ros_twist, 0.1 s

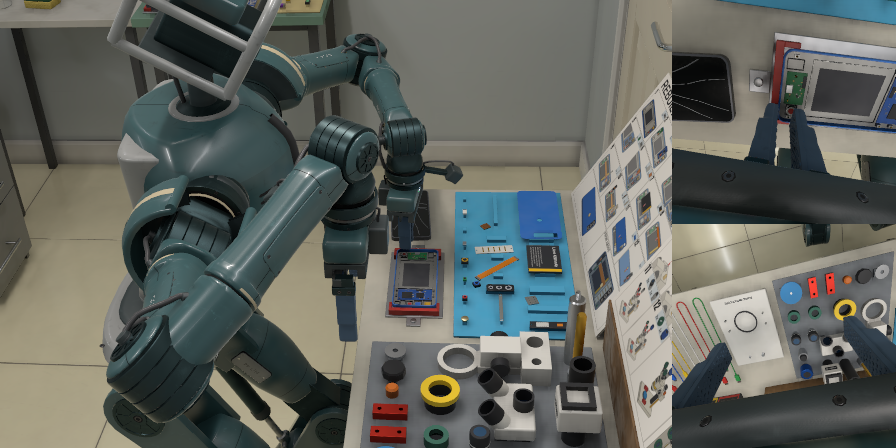R 270 -306 327, 0 0 -100, -1 100 0, 110. L 301 204 46, 0 -1 -100, -11 -99 1, 13. Base. Camera 397 -1193 1061, -13 81 -57, 99 11 -6

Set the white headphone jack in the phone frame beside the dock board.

right_twist: {linear: {x: 0.000, y: 0.000, z: 0.000}, angular: {x: 0.00, y: 0.00, z: 0.00}}
right_gripper: {position: 0.110}
left_twist: {linear: {x: 0.081, y: 0.102, z: 0.008}, angular: {x: 0.00, y: 0.00, z: -1.11}}
left_gripper: {position: 0.014}
cmd_vel: {linear: {x: 0.000, y: 0.000}, angular: {z: 0.00}}
